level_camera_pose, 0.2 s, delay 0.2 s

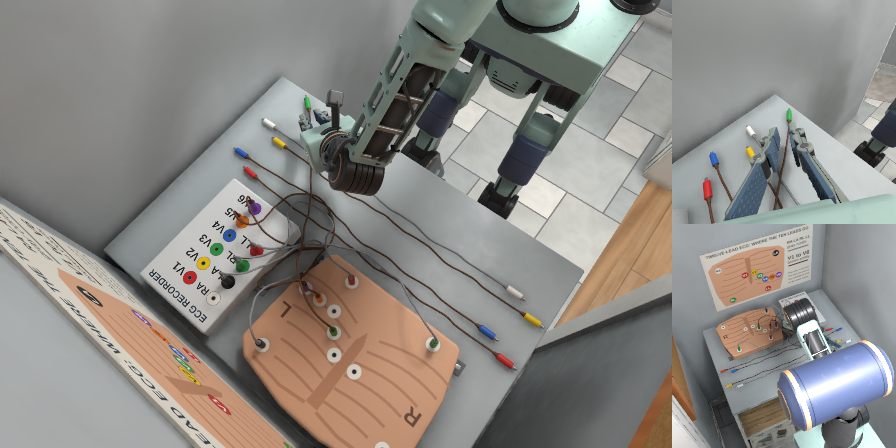R -88 769 550, -30 58 75, 93 0 37, 18. Base. Camera 828, -5 92 39, 100 5 0
R478692388470558575593500537018 B500500500

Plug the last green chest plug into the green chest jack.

R476695395476558578595500530018
